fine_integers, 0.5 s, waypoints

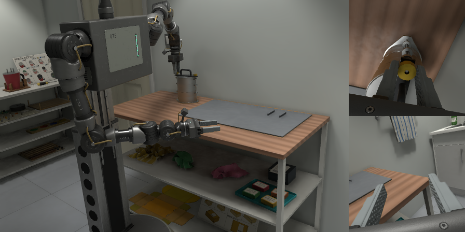R 476 136 932, 80 61 0, 61 -80 0, 64. L -158 819 999, 0 0 -100, 9 100 0, 26. Base. Camera 1097 -1074 1438, -54 78 -32, 83 55 -7
47578,13620,93208,-18444,-6185,-18473,6372,-15831,81864,99910,1372,31381,36,2555,0,0,0

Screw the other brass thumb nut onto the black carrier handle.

47571,13696,93205,-18438,-6194,-18492,6372,-15835,81893,99687,17800,25873,20,1110,1,-1,0
